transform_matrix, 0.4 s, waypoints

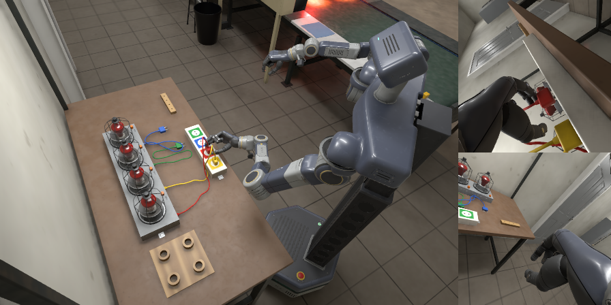R 523 -350 278, 33 10 -94, 90 28 34, 9, tips 15 30 124, 16 63 125, 6 44 74, -10 40 66, -21 39 59. L 583 96 90, 52 85 -12, -85 52 2, 43, tips 15 -18 125, 23 -77 126, 7 -76 126, -10 -41 64, -22 -40 58. Base. Camera 157 824 1117, 26 -57 -78, -87 -48 6
right matrix: -0.297 0.897 0.328 0.523 0.955 0.278 0.104 -0.350 0.002 0.344 -0.939 0.278; gripper: 0.009; thumb: 0.015 0.030 0.124; index: 0.016 0.063 0.125; middle: 0.006 0.044 0.074; ring: -0.010 0.040 0.066; little: -0.021 0.039 0.059
left matrix: -0.081 -0.852 0.517 0.583 -0.096 0.523 0.847 0.096 -0.992 0.019 -0.124 0.090; gripper: 0.043; thumb: 0.015 -0.018 0.125; index: 0.023 -0.077 0.126; middle: 0.007 -0.076 0.126; ring: -0.010 -0.041 0.064; little: -0.022 -0.040 0.058
base: 0.000 0.000 0.000

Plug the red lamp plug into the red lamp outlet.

right matrix: -0.297 0.897 0.328 0.523 0.955 0.278 0.104 -0.351 0.002 0.344 -0.939 0.278; index: 0.015 0.064 0.125; little: -0.021 0.040 0.060
left matrix: -0.090 -0.853 0.515 0.578 -0.095 0.522 0.848 0.098 -0.991 0.027 -0.127 0.068; gripper: 0.042; index: 0.024 -0.074 0.125; middle: 0.007 -0.075 0.125; ring: -0.010 -0.040 0.066; little: -0.022 -0.040 0.059
